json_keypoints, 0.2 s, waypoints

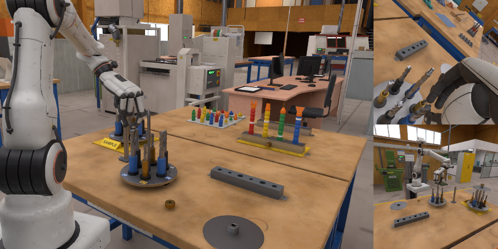R 536 26 233, 0 -4 -100, -9 -100 4, 16, tips 22 47 176, 33 84 177, 9 83 177, -14 61 80, -31 59 72. Base. Camera -402 -498 539, 91 30 -28, 32 -95 3
{"arm": {"points": [535.3, 31.1, 353.2, 537.1, 43.6, 232.6, 533.9, 8.0, 234.1], "thumb": [21.7, 46.7, 176.0], "index": [33.5, 84.3, 177.4], "middle": [9.0, 83.3, 176.9], "ring": [-14.3, 61.5, 79.7], "little": [-31.3, 59.3, 72.3]}, "base": [0.0, 0.0, 0.000]}

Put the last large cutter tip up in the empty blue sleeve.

{"arm": {"points": [542.6, 47.0, 377.4, 544.6, 71.5, 256.2, 539.7, 12.5, 258.7], "thumb": [21.7, 35.3, 177.1], "index": [33.6, 97.3, 178.5], "middle": [9.0, 96.9, 178.0], "ring": [-14.3, 58.9, 86.4], "little": [-30.3, 56.7, 78.5]}, "base": [-0.1, 0.0, 0.000]}
